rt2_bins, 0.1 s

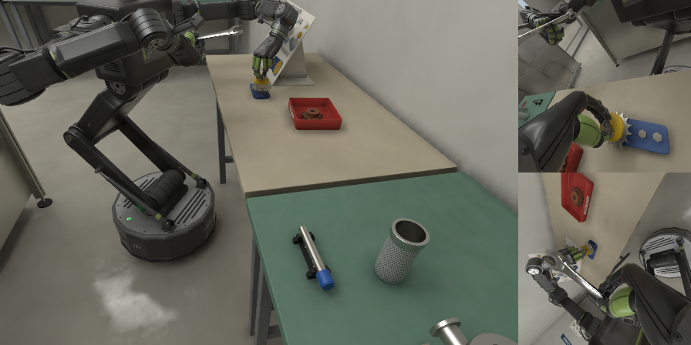R 343 -131 1103, -24 96 15, 27 21 -94, 1, tips 15 38 125, 24 54 126, 6 54 126, -10 43 55, -22 42 50. L 457 134 934, 0 0 -100, 36 93 0, 12, tips 17 -34 125, 23 -61 126, 6 -61 125, -10 -42 56, -22 -42 51. Base. Camera 793 -919 1325, -23 75 -61, 94 33 4

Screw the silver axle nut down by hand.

0 128 128 128 128 128 128 255 128 128 128 128 128 128 128 128 128 128 128 128 128 128 128 128 128 128 128 128 126 255 128 128 128 128 128 128 128 128 128 128 128 128 128 128 128 128 128 128
